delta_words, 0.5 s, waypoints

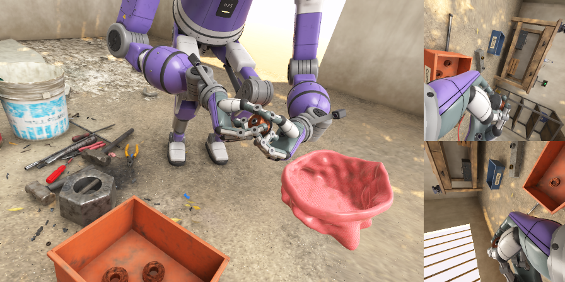R 124 181 382, 79 -34 -52, -21 64 -74, 4, tips 15 33 123, 16 58 124, 6 46 61, -10 44 55. L 130 199 397, -83 -51 -25, 18 -65 74, 15, tips 15 -26 123, 15 -67 125, 7 -44 63, -10 -42 56. Camera 652, 9 52 85, 99 -16 0

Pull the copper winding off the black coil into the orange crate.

R right 3 down 1 away 1 tipaway 0 close 3t500502499i500500500m500499503r500499502 L left 2 up 1 tipaway 0 close 15t501487497i502514496m500500500r500500500
